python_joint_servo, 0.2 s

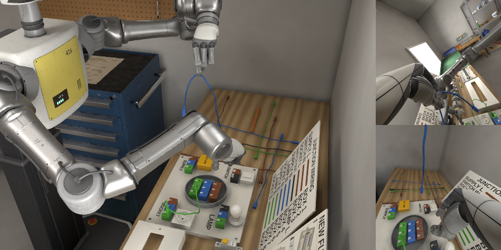R joints 60 34 -49 89 86 -65 4, 672 -7 202, -30 19 -93, 54 84 0, 14, tips 15 29 134, 17 72 136, 7 47 81, -11 43 71. L joints 70 53 -33 117 97 -64 3, 588 36 481, 8 -32 -94, -25 91 -33, 0, tips 19 -46 123, 19 -59 125, 7 -48 68, -11 -46 60. Torso joints 795. Base. Camera 912 -895 966, -30 77 -56, 94 35 -3
right.servo_j([1.053, 0.598, -0.852, 1.548, 1.504, -1.135, 0.073])
right.gripper.move(0.014)
right.move_thumb(0.015, 0.029, 0.134)
right.move_index(0.017, 0.072, 0.136)
right.move_middle(0.007, 0.047, 0.081)
right.move_ring(-0.011, 0.043, 0.071)
left.servo_j([1.226, 0.919, -0.578, 2.036, 1.694, -1.120, 0.055])
left.gripper.move(0.000)
left.move_thumb(0.019, -0.046, 0.123)
left.move_index(0.019, -0.059, 0.125)
left.move_middle(0.007, -0.048, 0.068)
left.move_ring(-0.011, -0.046, 0.060)
torso.move(0.795)
base.move(0.000, 0.000, 0.000)

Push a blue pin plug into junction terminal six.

right.servo_j([1.058, 0.601, -0.850, 1.553, 1.506, -1.139, 0.079])
right.move_index(0.016, 0.072, 0.136)
right.move_middle(0.007, 0.047, 0.080)
left.servo_j([1.257, 0.882, -0.601, 2.006, 1.701, -1.101, 0.033])
left.move_thumb(0.021, -0.063, 0.115)
left.move_index(0.023, -0.043, 0.115)
left.move_middle(0.007, -0.048, 0.067)
torso.move(0.790)
